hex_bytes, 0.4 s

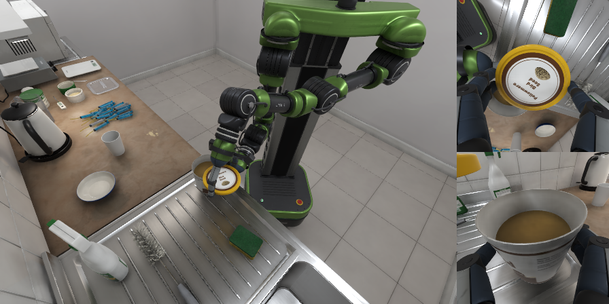R -51 637 461, -89 28 -36, -37 -1 93, 93, tips 0 -54 145, 12 56 147, -12 55 147. L -3 537 382, -3 100 -7, -45 -7 -89, 110, tips 0 64 146, 12 -64 147, -12 -64 147. Camera 765, 2 74 67, 100 -3 0

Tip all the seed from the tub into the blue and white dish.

988B50BEB91A7DE6C160F8007E680580082080A80080D80580F7FD92A7EC7D792A3E980080C8048007E37FF8007F4800
